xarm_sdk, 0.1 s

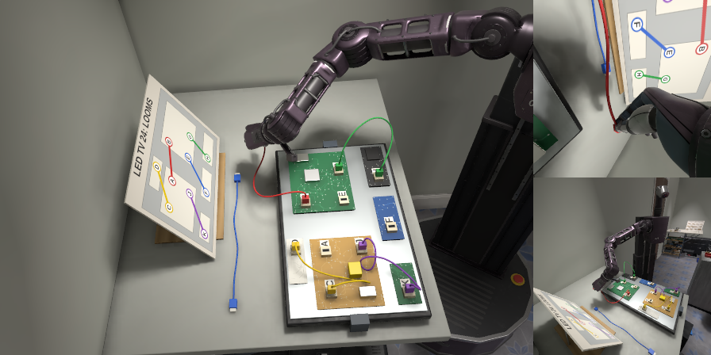R 311 -619 93, -66 -24 -72, 57 -78 -26, 0, tips 8 37 105, 14 43 105, 5 38 53, -9 36 48, -19 35 44. Base. Camera 1019 -71 1040, -50 -38 -78, -55 83 -6
arm.set_servo_cartesian([311.4, -619.5, 93.1, -159.9, 40.4, 49.3])
arm.set_gripper_position(0)
arm.move_thumb(8.4, 37.4, 104.6)
arm.move_index(14.0, 42.5, 105.3)
arm.move_middle(5.4, 38.0, 53.1)
arm.move_ring(-8.5, 35.9, 47.9)
arm.move_little(-18.7, 35.3, 43.5)
base.move(0.0, 0.0, 0.0)

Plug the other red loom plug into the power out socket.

arm.set_servo_cartesian([322.5, -591.1, 118.1, -159.9, 32.0, 50.9])
arm.set_gripper_position(3)
arm.move_thumb(13.6, 53.4, 99.2)
arm.move_index(17.1, 26.5, 98.3)
arm.move_middle(5.5, 37.9, 53.1)
arm.move_ring(-8.5, 35.9, 46.9)
arm.move_little(-17.8, 34.9, 43.1)
